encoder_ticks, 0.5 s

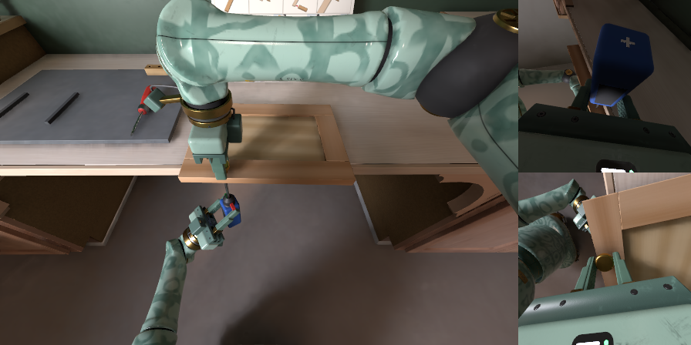R joints 123 0 -91 88 134 -109 32, 515 73 802, 0 1 -100, 100 1 0, 31. L joints 19 -9 9 76 151 -99 -88, 518 77 634, 43 -72 54, 86 50 -2, 42. Torso joints 85. Base. Head 0 53. Camera 274 0 1101, 60 0 -80, 0 -100 0
3448,2052,1017,3047,3575,812,2410,31,2269,1949,2153,2909,3769,920,1045,42,85,0,0,2048,2048,2649

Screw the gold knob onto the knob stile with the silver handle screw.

3441,2052,1013,3048,3564,816,2410,0,2271,1947,2150,2915,3769,915,1039,31,85,0,0,2048,2047,2649
